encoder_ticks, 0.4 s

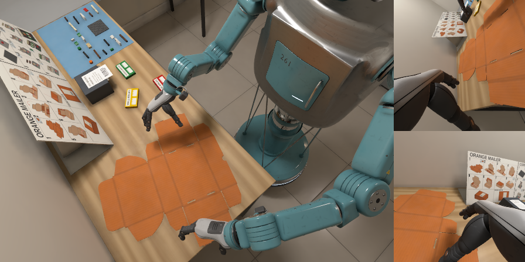R joints 28 13 -13 114 6 -93 64, 543 -194 118, 20 42 -88, 79 -60 -11, 96, tips 15 -12 123, 21 106 124, 4 106 125. L joints 61 25 -40 70 57 -59 -47, 677 188 127, 38 14 -91, -47 88 -7, 96, tips 15 12 123, 21 -106 124, 4 -106 125. Torso joints 304. Base. Camera 678 225 892, -24 -38 -89, -77 63 -6
2364,2194,1901,3348,2119,992,2776,96,15,-12,123,21,106,124,4,106,125,2746,2335,1593,2839,2696,1381,1516,96,15,12,123,21,-106,124,4,-106,125,304,0,0,2048

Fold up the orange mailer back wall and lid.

2356,2191,1893,3321,2098,1032,2924,96,15,-12,123,21,106,124,4,106,125,2796,2283,1584,2658,2831,1400,1171,96,15,12,123,21,-106,124,4,-106,125,304,0,0,2048
